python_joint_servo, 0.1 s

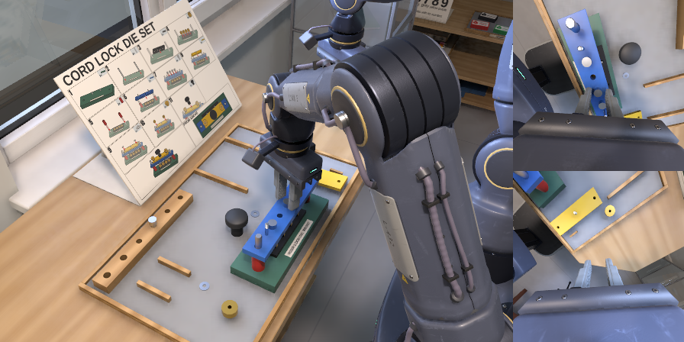R joints 7 11 2 101 -22 67 -57, 415 -306 160, 0 1 -100, 86 -51 0, 26. L joints -40 36 -3 99 -17 58 114, 395 -21 107, 1 0 -100, 92 -39 1, 25. Torso joints 425. Base. Camera 147 561 740, 35 -65 -67, -88 -47 0
right.servo_j([0.121, 0.197, 0.028, 1.765, -0.378, 1.170, -0.988])
right.gripper.move(0.026)
left.servo_j([-0.694, 0.631, -0.056, 1.733, -0.294, 1.007, 1.997])
left.gripper.move(0.025)
torso.move(0.425)
base.move(0.000, 0.000, 0.000)

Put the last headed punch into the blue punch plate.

left.servo_j([-0.670, 0.616, -0.030, 1.706, -0.305, 1.051, 1.994])
left.gripper.move(0.029)
